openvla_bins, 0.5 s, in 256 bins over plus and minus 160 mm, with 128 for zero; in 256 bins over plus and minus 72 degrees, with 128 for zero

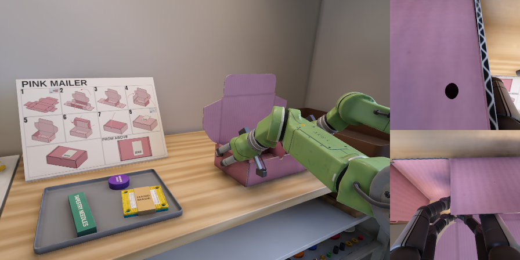R 322 64 841, -38 48 79, -87 11 -48, 0, tips 18 -4 146, 18 9 145, -18 8 147, -18 -2 143. L 101 89 768, -40 40 83, -87 13 -48, 14, tips 18 16 144, 18 -14 144, -18 -8 142, -18 15 144. Base. Camera 353, 3 -96 -29

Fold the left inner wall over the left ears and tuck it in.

128 128 127 128 128 128 0 128 128 128 128 128 128 128 128 128 128 128 128 128 138 131 128 128 128 1 129 127 127 128 127 129 128 126 130 128 127 128 128 128 128
